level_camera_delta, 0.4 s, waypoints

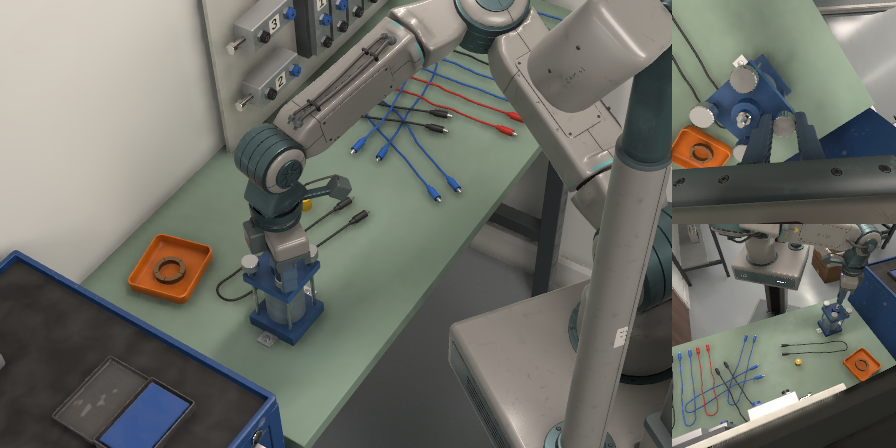R -127 1188 992, 0 100 0, 37 0 -93, 23. Base. Camera 1336, -4 74 67, 100 5 0

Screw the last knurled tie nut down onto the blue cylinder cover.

R499501500500608500477 B500500500
